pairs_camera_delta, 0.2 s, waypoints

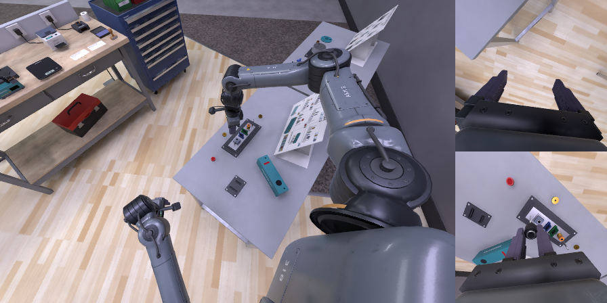R 21 -111 857, 0 48 88, -18 -87 47, 25. L -256 266 708, 3 44 90, 5 90 -44, 94. Base. Camera 896, 0 -47 -88

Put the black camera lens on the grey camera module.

R: position x=+30 y=-9 z=+45 rotation rx=+0.0 ry=-2.1 rz=-4.0 grip=-25 | L: position x=+0 y=+0 z=+0 rotation rx=-0.1 ry=+0.0 rz=+0.0 | base forward=+0 left=+0 turn_left=+0.0
